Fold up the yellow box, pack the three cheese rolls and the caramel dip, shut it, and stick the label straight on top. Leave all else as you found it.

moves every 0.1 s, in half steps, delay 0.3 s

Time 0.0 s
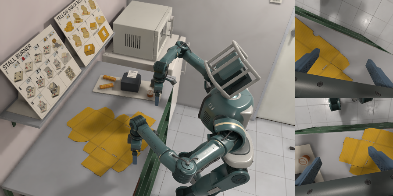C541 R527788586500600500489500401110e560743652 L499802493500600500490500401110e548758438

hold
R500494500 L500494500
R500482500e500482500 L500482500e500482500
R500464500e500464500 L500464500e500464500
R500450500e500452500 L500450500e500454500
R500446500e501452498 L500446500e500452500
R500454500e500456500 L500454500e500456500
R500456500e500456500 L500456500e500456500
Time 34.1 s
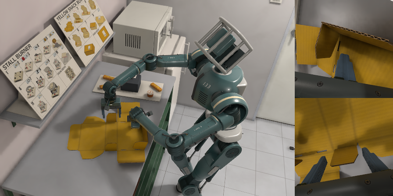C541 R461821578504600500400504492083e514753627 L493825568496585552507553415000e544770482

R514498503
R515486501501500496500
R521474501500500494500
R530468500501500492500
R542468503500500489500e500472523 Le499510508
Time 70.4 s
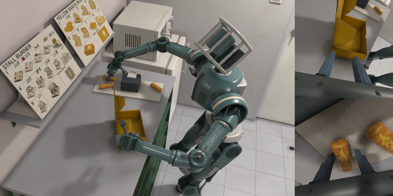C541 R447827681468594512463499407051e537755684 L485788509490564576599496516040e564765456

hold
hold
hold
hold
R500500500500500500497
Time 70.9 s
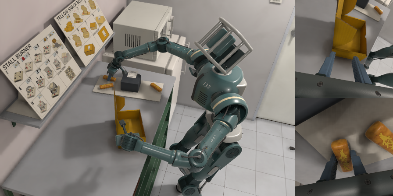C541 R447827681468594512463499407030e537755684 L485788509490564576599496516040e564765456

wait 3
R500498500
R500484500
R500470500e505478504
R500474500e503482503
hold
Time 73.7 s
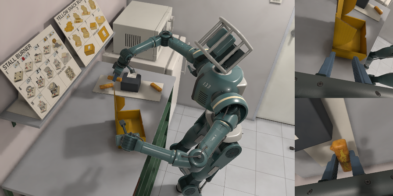C541 R460804649467594509473500404027e539745687 L485788509490564576599496516040e564765456

R562502389500480500500
R561502386500480500500
R560502388500482500500e459488449
R561502386499482497500
R561500386499480497500
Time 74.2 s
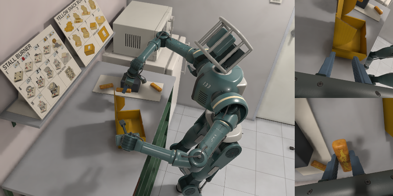C541 R477804617465594503492500400027e534743682 L485788509490564576599496516040e564765456

R559498385498480499500
R550500388500482500500
R518508400500484500500
R485524418500488500500
R463550455
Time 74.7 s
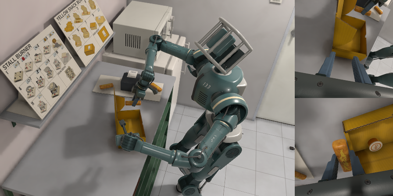C541 R493804588466594497509500400027e523742665 L485788509490564576599496516040e564765456

R458572487
R471582504
R488580504
R497566501500498500500
R497546501500498500514
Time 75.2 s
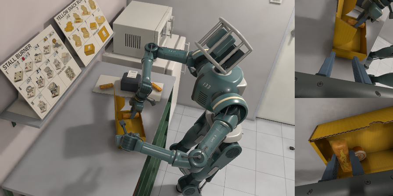C541 R488816574466594495516500401027e517747650 L485788509490564576599496516040e564765456

R500524500
hold
hold
hold
hold
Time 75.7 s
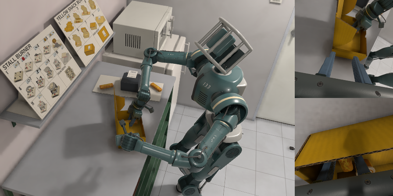C541 R487829574466594494517500401041e516755648 L485788509490564576599496516040e564765456

hold
R502472501
R506442500
R520416497498502499500
R537408505499506497506
R542428541499514496500e515458546
R542456583498524493510e529470577
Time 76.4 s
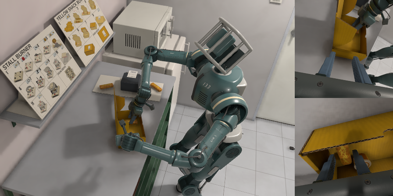C541 R489821574466594494517500401041e516752649 L485788509490564576599496516040e564765456

R540482611496530488500e545486599
R540498619496534488511
R543510620497538486500
R547514617497540486500
R547518615495540485500
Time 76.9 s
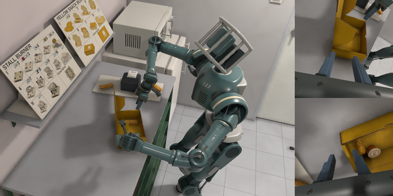C541 R499807591471596497499497400041e522743664 L485788509490564576599496516040e564765456

R547522615495540485500
R548522613495540483500
R549520612497542484500
R546520613497540486500
R548520613497540486500
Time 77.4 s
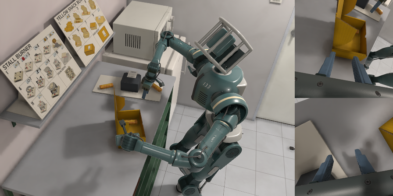C541 R511811622483599501463495407052e542746689 L485788509490564576599496516040e564765456

R546518613496536488500
R544514608496532488500
R535510590497524490500
R526508567500518494500
R514506537
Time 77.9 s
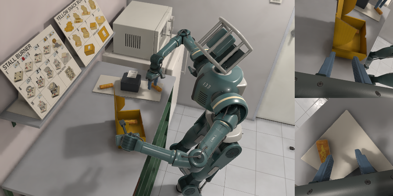C541 R522816648495600501436497424052e572749704 L485788509490564576599496516040e564765456

R503502514501504498500
hold
hold
R501524498
R499548497500502500500
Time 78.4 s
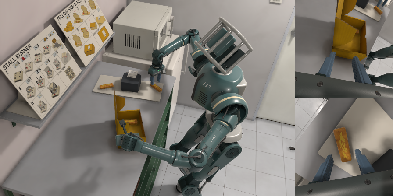C541 R527817663500600500425500433052e587749707 L485788509490564576599496516040e564765456

R499552497
R501540498
R502522501
R500508500
hold
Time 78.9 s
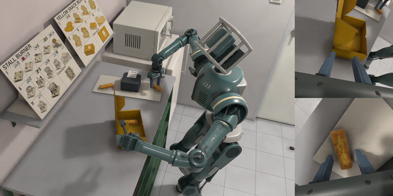C541 R527826662500600500425500434052e584749706 L485788509490564576599496516040e564765456

R500500500500500500473
R500500500
hold
hold
hold
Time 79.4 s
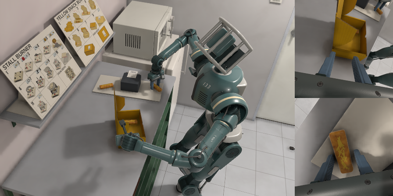C541 R527828662500600500425500434043e584749706 L485788509490564576599496516040e564765456

hold
R500498500
R500484500500500500497
R500468500
R500462500
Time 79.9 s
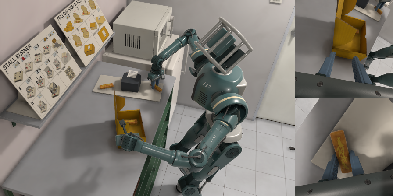C541 R527828662500600500425500434026e584749706 L485788509490564576599496516040e564765456

R500464500e513506500 Le500498500
R500478500
hold
R502500501
hold
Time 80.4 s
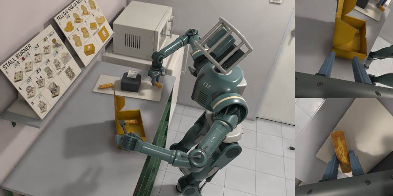C541 R527821662500600500425500434025e586750707 L485788509490564576599496516040e564765456

hold
hold
R491492473500494500500
R482484444500486500500
R473478416500478500500
R468476401500472500500
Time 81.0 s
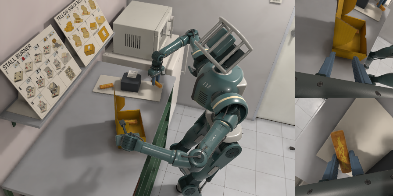C541 R528820662500600500425500434025e586750707 L485788509490564576599496516040e564765456

R465476391500468500500
R464476389500464500500
R464480389500462500500e385484443
R463482386497460501500e388480429
R461484386497460501500
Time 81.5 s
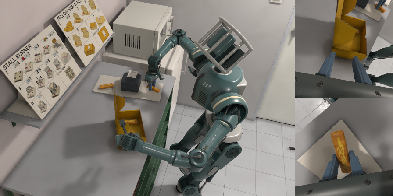C541 R520814638500600500442500418025e563749702 L485788509490564576599496516040e564765456

R462484388500460500500
R462484388500460500500
R464484389500460500500
R465486387500462500500
R463490386497462501500
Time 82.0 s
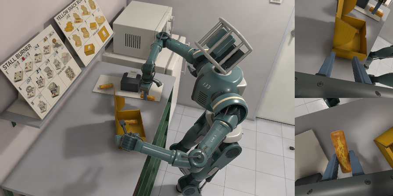C541 R511810612500600500471500404025e535745682 L485788509490564576599496516040e564765456

R465498387497466501500e453496391
R465502387499470502500
R463504386499478502500
R458506389500486500500
R452508393
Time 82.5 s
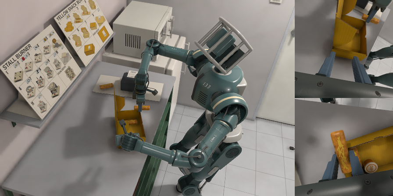C541 R501807579500600500508500400025e518743655 L485788509490564576599496516040e564765456

R453516402
R462542435497500501500
R475568474
R484580503
R491574512
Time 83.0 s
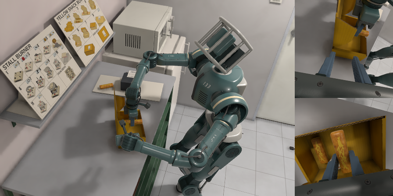C541 R491810552501600501517500401025e514746624 L485788509490564576599496516040e564764456

R497556509
R500542506499500502516
R499522502
hold
hold
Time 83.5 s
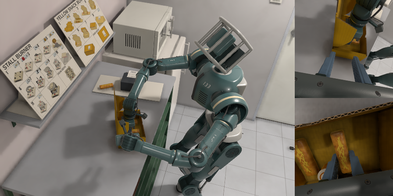C541 R488827551500600500517500401025e515756620 L485788509490564576599496516040e564764456

hold
hold
R503472503
R510444508
R529424530502500501500
R548426556502500501503
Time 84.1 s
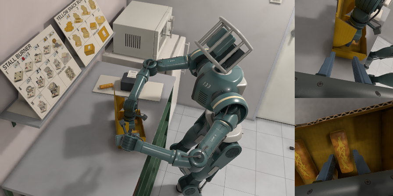C541 R488829552500600499517499401041e515757620 L485788509490564576599496516040e564764456

R541438585503498503500
R527452606504496506503
R508468618505494508500e519466605
R491478624507492511500
R470490623509492512500
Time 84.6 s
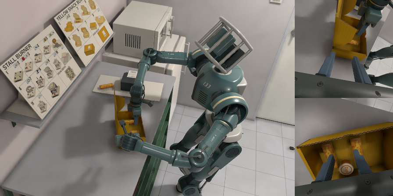C541 R496812565497600501518501402045e514747634 L485788509490564576599496516040e564765456

R452498619510492514500
R436508611510490514500
R425512607510490514500
R422514601510490514500
R422514601509490516500
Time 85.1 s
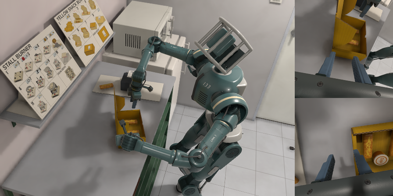C541 R489808596486599506524510403045e521742660 L485788509490564576599496516040e564765456

R422512601509492516500e526504539
R422512603509492516500e522502532
R422512601509490516500
R422512601507490515500
R427510599507492515500
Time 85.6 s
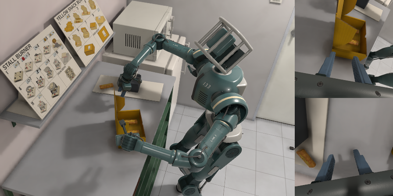C541 R471811620474596511530519407045e528744674 L485788509490564576599496516040e564765456

R432508599508494514500
R444506584507494511500
R457504565504494508500
R477502534502498505500
R492500510501500503500
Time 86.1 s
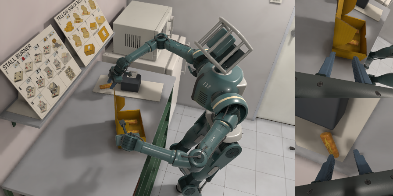C541 R450814648460590515534530411045e533746680 L485788509490564576599496516040e564765456

hold
R501500498
R499504502
R499524508
R496544516
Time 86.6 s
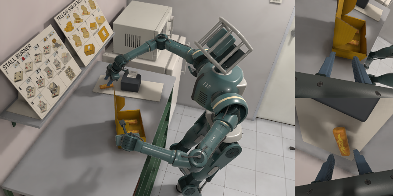C541 R446815655457589516535533412045e533747681 L485788509490564576599496516040e564765456

R496548516500498500500
R495538513
R498522506
hold
hold
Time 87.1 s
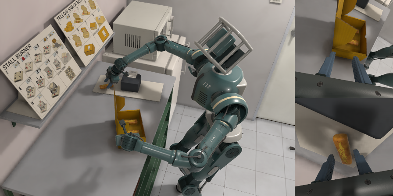C541 R445823658457589516536533412045e533750680 L485788509490564576599496516040e564765456

R500500500500500500480
hold
hold
hold
hold
hold
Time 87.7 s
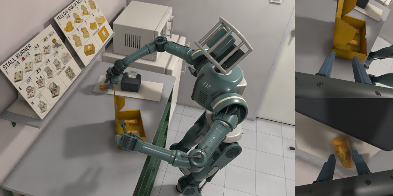C541 R445824658457589516536533412041e533751680 L485788509490564576599496516040e564765456

R500496500
R501484496
R503470491
R507462488
R504464489
